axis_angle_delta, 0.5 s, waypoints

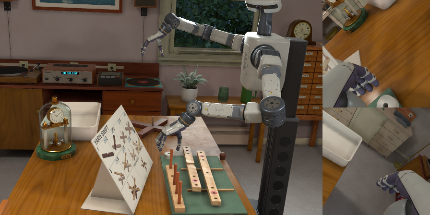R 626 -246 363, 0 0 -100, 100 0 0, 96, tips 15 -12 123, 21 106 124, 4 106 125, -13 107 122, -28 104 102. L 499 399 56, 0 1 -100, -100 0 0, 62, tips 15 -9 124, 21 -86 125, 4 -85 125, -13 -86 121, -27 -85 110. Base. Camera 509 1983 747, 2 -95 -30, -100 -4 5

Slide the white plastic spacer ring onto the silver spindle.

right position: 0.0 0.0 0.0
left position: 0.0 -0.1 -1.9; rotation: -0.62 0.78 0.07 0.5; gripper: 5.0; thumb: 0.0 -0.6 0.0; index: 0.0 0.5 0.0; middle: 0.0 0.5 0.0; ring: 0.0 0.8 0.0; little: -0.1 0.3 -0.1
base: 0.0 0.0 0.0
